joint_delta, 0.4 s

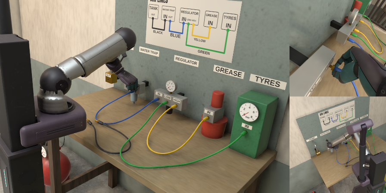R joints 0 66 57 84 84 -86 -20, 608 212 116, 35 11 -93, 29 -96 0, 3, tips 16 33 124, 16 57 125, 7 45 63, -10 43 56, -22 42 51. Torso joints 705. Base. Camera -359 -1001 684, 61 70 -36, 77 -64 6

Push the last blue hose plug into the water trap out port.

R486512495463496504481497t504528488i506472486m500500500r500500500l501499501 B500500500
